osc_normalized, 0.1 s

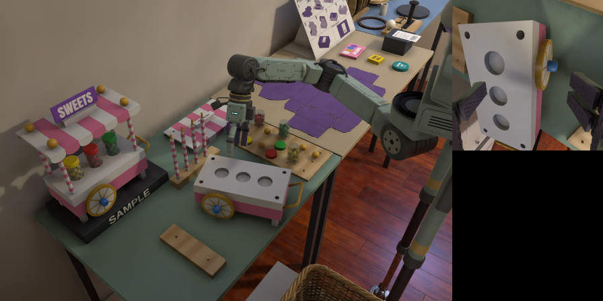R 675 172 150, -8 37 -92, 18 -91 -38, 105. Base. Camera 237 963 936, 38 -65 -66, -87 -49 -3

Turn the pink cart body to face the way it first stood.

[-0.083, 0.035, 0.052, -0.151, -0.036, 0.006, -0.11, 0.000, 0.000, 0.000]
